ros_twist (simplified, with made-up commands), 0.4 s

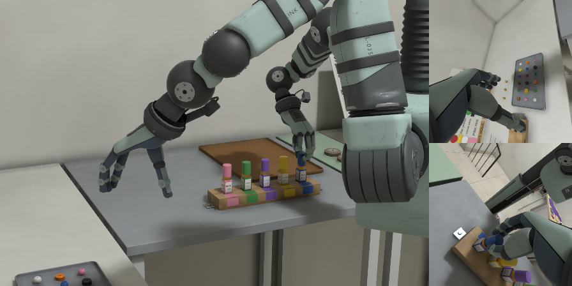R 369 -450 898, 1 -1 -100, -77 64 -1, 18, tips 12 24 105, 20 53 106, 5 55 105, -9 34 55. L 433 288 1053, 0 0 -100, -100 0 0, 81, tips 13 10 103, 18 -89 104, 3 -89 105, -11 -90 102. Base. Camera -79 1223 1444, 36 -89 -29, -92 -38 0

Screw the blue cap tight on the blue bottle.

right_twist: {linear: {x: -0.004, y: 0.001, z: -0.002}, angular: {x: 0.00, y: 0.01, z: -1.70}}
right_gripper: {position: 0.000}
right_thumb: {thumb_x: 0.002, thumb_y: 0.023, thumb_z: -0.006}
right_index: {index_x: -0.002, index_y: -0.014, index_z: -0.005}
right_middle: {middle_x: 0.000, middle_y: -0.016, middle_z: -0.004}
right_ring: {ring_x: 0.000, ring_y: 0.000, ring_z: -0.008}
left_twist: {linear: {x: -0.001, y: -0.001, z: 0.001}, angular: {x: 0.00, y: 0.00, z: 0.00}}
left_gripper: {position: 0.081}
left_thumb: {thumb_x: 0.000, thumb_y: 0.000, thumb_z: 0.000}
left_index: {index_x: 0.000, index_y: 0.000, index_z: 0.000}
left_middle: {middle_x: 0.000, middle_y: 0.000, middle_z: 0.000}
left_ring: {ring_x: 0.000, ring_y: 0.000, ring_z: 0.000}
cmd_vel: {linear: {x: 0.000, y: 0.000}, angular: {z: 0.000}}
